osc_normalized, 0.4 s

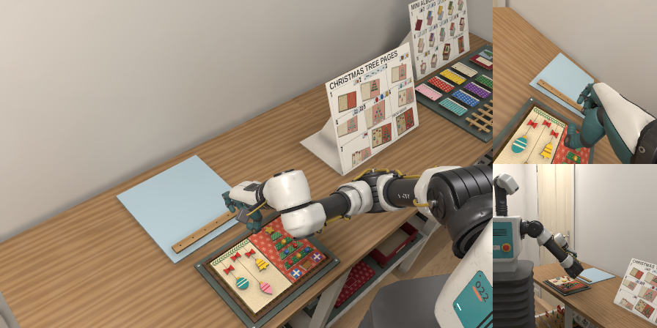R 338 -410 152, 0 0 -100, 50 -87 0, 28, tips 16 17 106, 16 77 108, 6 44 75, -10 40 66, -21 38 59. Base. Camera 530 229 1008, -20 -68 -71, -98 19 9

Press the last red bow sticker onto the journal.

done
